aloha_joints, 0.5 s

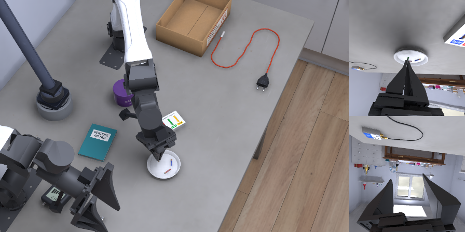R joints 5 -46 154 5 93 -17, 351 -295 136, 92 3 -39, -15 95 -28, 75. L joints 53 22 102 25 101 18, 346 -42 35, 46 -29 -84, 52 85 0, 3. Camera 716 -764 1343, -24 53 -81, 90 43 1
[0.918, 0.377, 1.783, 0.432, 1.765, 0.313, 0.04, 0.094, -0.796, 2.682, 0.090, 1.630, -0.288, 1.00]

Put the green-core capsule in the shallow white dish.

[0.912, 0.400, 1.802, 0.382, 1.768, 0.312, 0.00, 0.094, -0.796, 2.682, 0.090, 1.630, -0.288, 1.00]
